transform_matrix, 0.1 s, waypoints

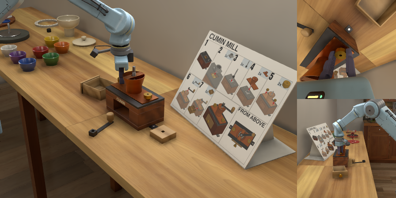R 560 -313 113, 1 0 -100, 52 85 1, 27. Base. Camera -138 -1375 672, 54 71 -45, 79 -61 1
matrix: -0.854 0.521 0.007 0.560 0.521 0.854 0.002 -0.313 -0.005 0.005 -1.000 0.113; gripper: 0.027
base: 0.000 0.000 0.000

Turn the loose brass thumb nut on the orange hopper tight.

matrix: -0.731 0.683 0.011 0.562 0.683 0.731 -0.003 -0.316 -0.010 0.005 -1.000 0.113; gripper: 0.000
base: 0.000 0.001 0.000
